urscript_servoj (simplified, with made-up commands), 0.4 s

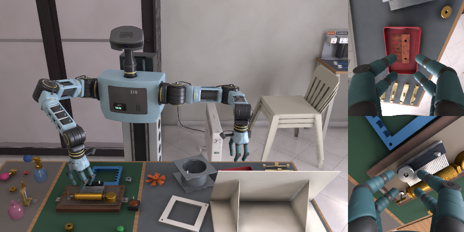R joints 110 18 -121 79 -66 71 165, 528 -85 880, 0 0 -100, 39 92 0, 37, tips 19 -27 131, 19 27 131, -19 23 130, -19 -22 130. L joints 102 116 -92 111 88 -100 16, 275 551 920, 0 0 -100, -94 -35 0, 31, tips 19 23 131, 19 -24 131, -19 -23 131, -19 23 131. Torso joints 623. Base. Camera 1536 478 1733, -88 -15 -45, -17 99 0
right: servoj([1.9157, 0.3210, -2.1066, 1.3866, -1.1478, 1.2435, 2.8811])
right: rq_move(170)
right: set_thumb([0.019, -0.027, 0.131])
right: set_index([0.019, 0.027, 0.131])
right: set_middle([-0.019, 0.023, 0.130])
right: set_ring([-0.019, -0.022, 0.130])
left: servoj([1.7833, 2.0256, -1.6128, 1.9394, 1.5338, -1.7441, 0.2715])
left: rq_move(185)
left: set_thumb([0.019, 0.023, 0.131])
left: set_index([0.019, -0.024, 0.131])
left: set_middle([-0.019, -0.023, 0.131])
left: set_ring([-0.019, 0.023, 0.131])
set_torso([0.623])
set_base([0.000, 0.000, 0.0000])

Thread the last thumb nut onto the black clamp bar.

right: servoj([1.9373, 0.3248, -2.0861, 1.3878, -1.1377, 1.2772, 2.8214])
right: set_index([0.019, 0.026, 0.131])
right: set_middle([-0.019, 0.026, 0.131])
right: set_ring([-0.019, -0.026, 0.131])
left: rq_move(184)
left: set_index([0.019, -0.023, 0.131])
